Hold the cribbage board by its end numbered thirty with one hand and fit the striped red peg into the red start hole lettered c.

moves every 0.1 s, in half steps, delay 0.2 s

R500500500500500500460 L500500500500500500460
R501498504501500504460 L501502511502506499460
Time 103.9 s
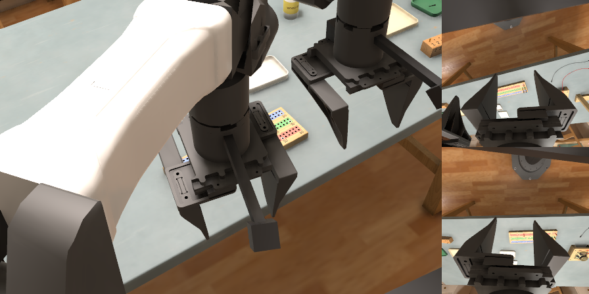C548 R532617356499600499408499460075 L489617326499600500407499463075

R501496513500498510460 L504506526507514498460
R494502533500498516460 L502510548511526497473
R487512561499496520471 L498512574517534496500
R480520580499496522500 L499514595520540495500
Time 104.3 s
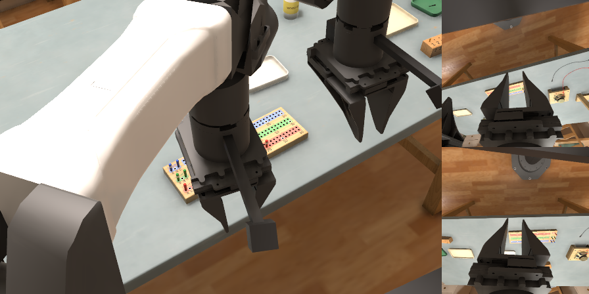C548 R532617357498600499408498460018 L489617326500600501406500465020

R476524589501494523500 L500514601522544493500
R471526594500492525500 L504514602525548492500
R471524592502490525500 L506518598525550492500
R473520590501490527500 L508518599525552492500
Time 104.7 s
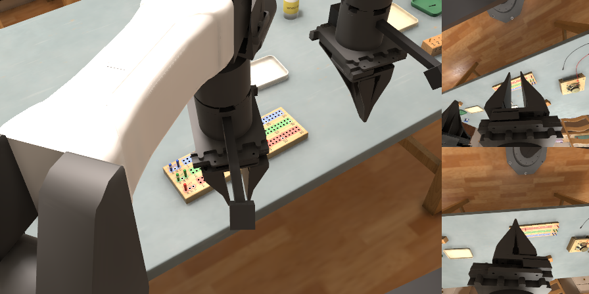C548 R532619367490600499408491462000 L489619337502600508402504480020

R474520588501490527500 L509520603524552494500
R474522588501490527500 L510520608524552494500
R474526586501492527500 L511522606524552494500
R471530583501492527500 L511524604524552494500
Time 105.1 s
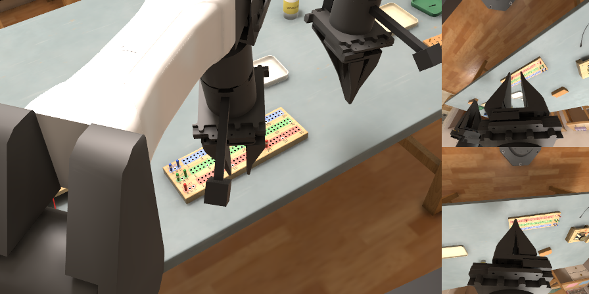C548 R530622379480598499410482460000 L490621349507598517400507502020

R468534581501492527500 L510526601524552494500
R464536580501490527500 L510530601524552494500
R464538580501490527500 L509532603525552492500
R464544580501492527500 L512536600525552492500
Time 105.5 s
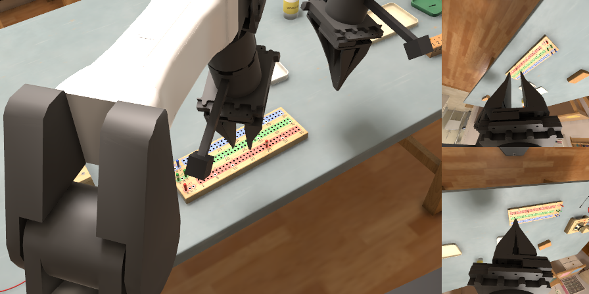C548 R528626391470596499413473459000 L491624362514596524403508524020

R465548576501492527500 L513540596525552492500
R465554574501494527500 L519544591524552494500
R462558569501494527500 L524550586526552494500
R459566558500494527500 L523560580524552494500
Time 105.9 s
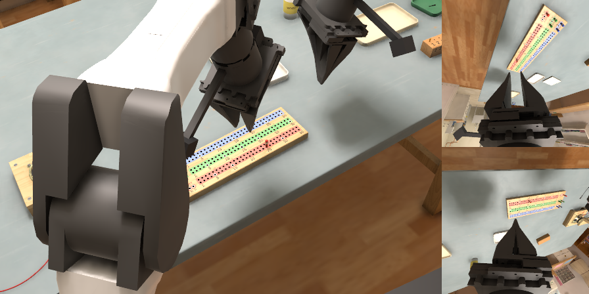C548 R524632401461592498417464457000 L492629374522593529411507545020

R459576541496498526500 L519576571522552493500
R455580522494498523500 L524582560518550492500
R450578502495496519500 L532580547516544494500
R453572490496496516500 L537570532512534495500
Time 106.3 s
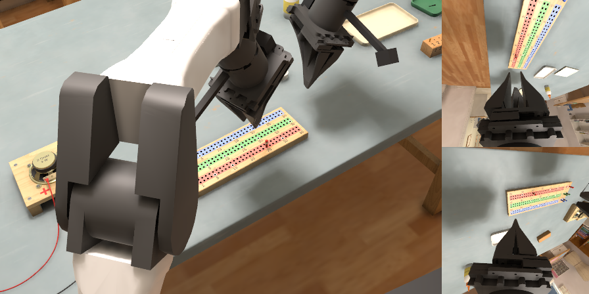C548 R520641408452588497421455457000 L495637383531590531423504564020

R462560486 L534558519508520494500
R469546490 L526546511
R475532492 L521534505501506496500
hold
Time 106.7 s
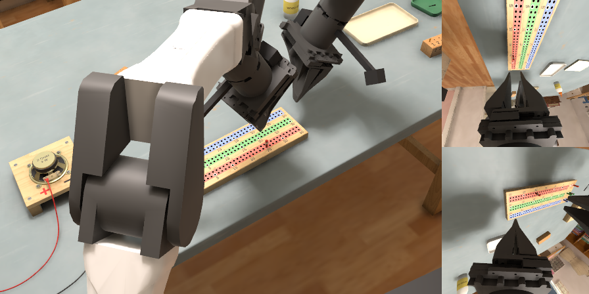C548 R515649408447585495425451456000 L498644388537588531432502574020

L512526501
hold
hold
hold
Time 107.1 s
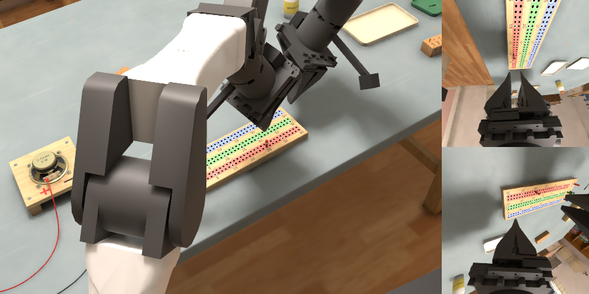C548 R513650408445584497426450455000 L500645388538587532433501574020

R490510489499498504500 L511528499492500498500
R484500488506496508500 L513532499491498496500
R481510485510492511500 L518544502489498495500
R479520485514490512500 L526552504487496495500
R478532488514490512500 L529556509
